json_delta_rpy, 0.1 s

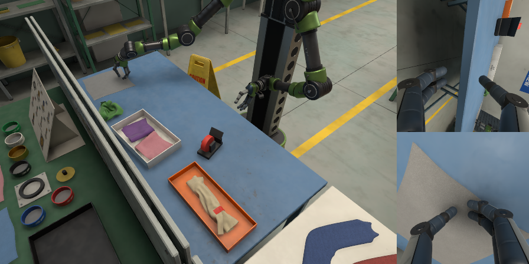R 714 -582 19, 13 -17 -98, -60 77 -21, 18, tips 0 -19 146, 12 16 146, -12 16 146. L 302 115 5, 87 0 -50, 50 0 87, 59, tips 0 39 145, 12 -38 147, -12 -37 147. Base. Camera 1140 888 944, -40 -57 -72, -80 60 -3

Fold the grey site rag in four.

{"right": {"position": {"x": -10.4, "y": 1.6, "z": 0.0}, "grip": 0.19}}
